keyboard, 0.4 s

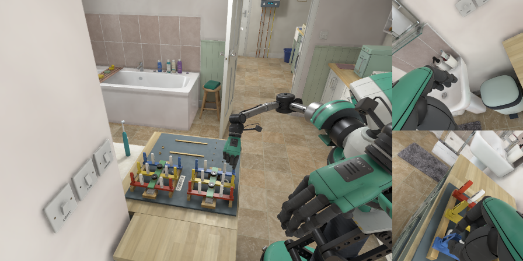R 181 735 857, -1 100 -4, -25 -4 -97, 0, tips 15 36 123, 16 56 125, 7 45 63, -10 43 56, -22 42 51. L 213 349 275, 0 100 0, 100 0 9, 96, tips 15 12 123, 21 -106 124, 4 -106 125, -13 -107 122, -28 -104 102. Base. Camera 831, 0 53 85, 100 -1 0

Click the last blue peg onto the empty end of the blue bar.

R> a1 r14 s2 j1 thumb -2 -16 5 index -3 19 7
